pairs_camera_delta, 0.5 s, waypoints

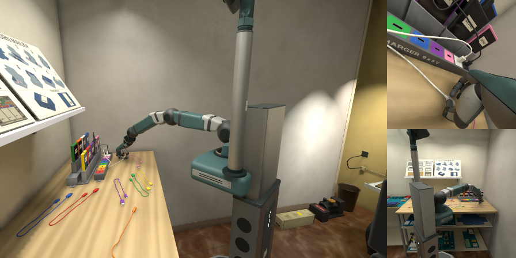R -497 217 1341, 7 95 31, -93 -5 36, 2, tips 17 34 109, 18 57 108, 7 43 74. Base. Camera 501, 3 -98 -20

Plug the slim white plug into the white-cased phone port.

position x=+1 y=+2 z=+1 rotation rx=+0.0 ry=+0.0 rz=-0.1 grip=-1 thumb thumb_x=+0 thumb_y=+1 thumb_z=+0 index index_x=+1 index_y=+1 index_z=+0 middle middle_x=+0 middle_y=+0 middle_z=-1 | base forward=+0 left=+0 turn_left=+0.0
